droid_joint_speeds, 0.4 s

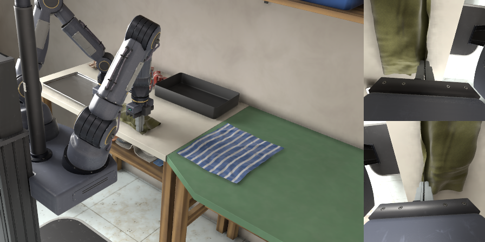R joints -19 31 1 120 -31 40 -44, 370 -107 16, 0 0 -100, 100 0 0, 2. L joints -15 33 8 118 -35 42 -39, 373 94 17, 0 0 -100, -100 0 0, 2. Torso joints 417. Base. Camera -753 -1172 919, 70 53 -49, 63 -77 7

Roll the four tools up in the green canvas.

[-0.01, -0.05, 0.02, 0.01, 0.02, 0.05, -0.01, 1.00, 0.00, -0.06, 0.02, 0.01, 0.03, 0.05, -0.02, 1.00, 0.000, 0.000, 0.000, 0.000]
